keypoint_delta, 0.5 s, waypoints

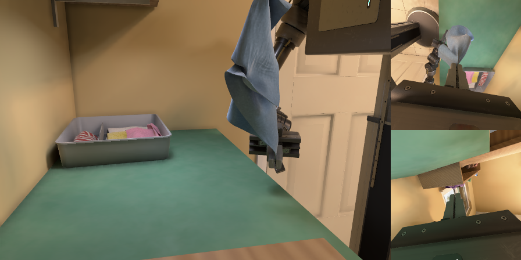R 160 197 539, -23 12 -96, 97 0 -23, 2. L 116 -141 537, -8 98 16, -99 -7 -10, 3. Base. Camera 301, 0 24 97, 100 0 0

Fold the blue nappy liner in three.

R492485516509512500500512503 L500504497496499502505500503 B500500500
